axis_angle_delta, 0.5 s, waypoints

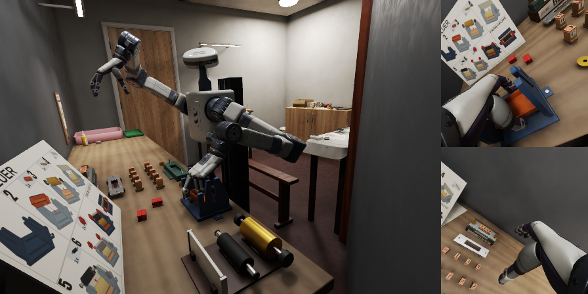R 516 72 383, 0 0 -100, 100 0 0, 96, tips 15 -12 123, 21 106 124, 4 106 125, -13 107 122, -28 104 102. L 332 491 37, 1 1 -100, -100 0 -1, 71, tips 15 -3 125, 24 -89 126, 6 -89 126, -10 -40 62, -22 -40 56. Base. Camera 584 1089 370, -47 -84 -26, -86 50 -6

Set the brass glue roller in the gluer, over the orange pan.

right position: 0.0 0.0 0.0
left position: -0.1 1.3 8.9; gripper: 7.1; thumb: 0.0 0.0 0.0; index: 0.0 0.0 0.0; middle: 0.0 -0.1 0.0; ring: 0.0 0.0 0.3; little: 0.0 0.0 0.3
base: 0.0 0.0 0.0
